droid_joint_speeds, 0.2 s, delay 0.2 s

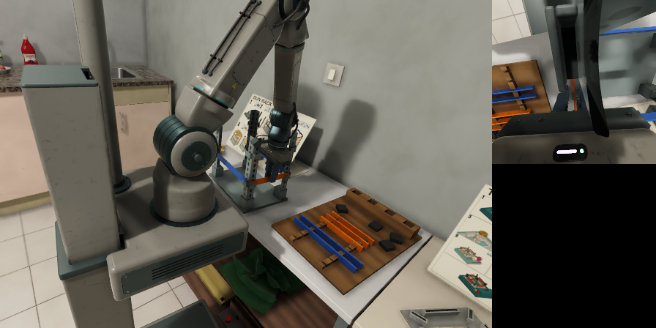R joints -1 29 16 132 -15 20 -151, 418 103 126, 0 5 -100, 0 100 5, 20. Torso joints 597. Base. Camera -148 -513 604, 52 71 -47, 83 -54 11

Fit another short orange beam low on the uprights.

[0.19, -0.22, 0.12, 0.00, 0.14, 0.22, -0.02, 0.82, 0.000, 0.000, 0.000, 0.00]
